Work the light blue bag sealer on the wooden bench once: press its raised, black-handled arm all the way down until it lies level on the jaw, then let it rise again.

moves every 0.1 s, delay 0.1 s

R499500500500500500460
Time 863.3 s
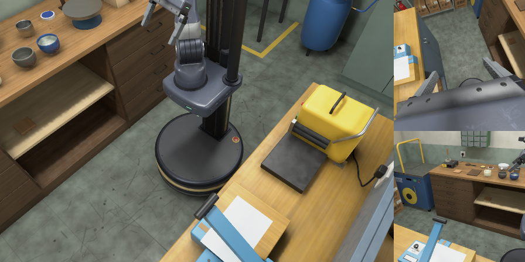C553 R467642449452577458426490566110e484624553

R501501496500500499460
R503503489500500498460
R506506479499501497460
R510509469499501495460
R513510461499501494460
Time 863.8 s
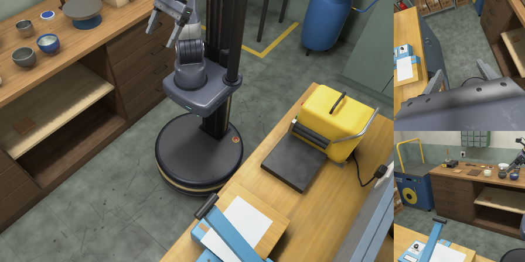C553 R469644442454578458426493567077e485622549

R514511454499501493460
R515511452498500492460
R516511451498501491460
R516510452498501492460
R516511451498500492464
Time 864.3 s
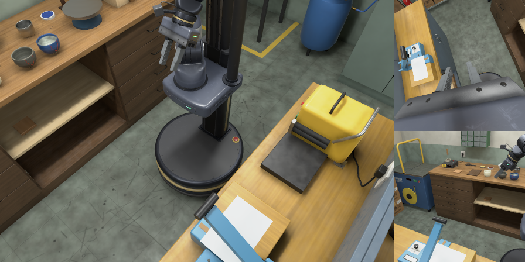C553 R477650417465583457428505569032e488615528

R516510452498500492500
R516510451498501492500
R515510452498501492500
R515510451498501492500
R515511452498501492500
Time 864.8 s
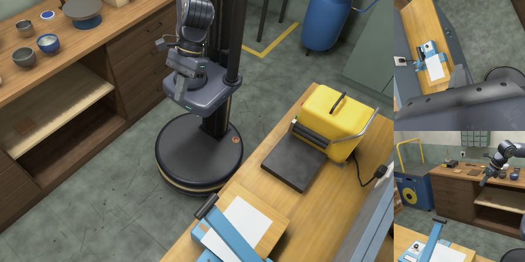C553 R487657387478586455431519570000e491614497

R516512452498501492500
R516512452498501492500
R516513453498501492500
R515514453498501492500
R514514454498500492500
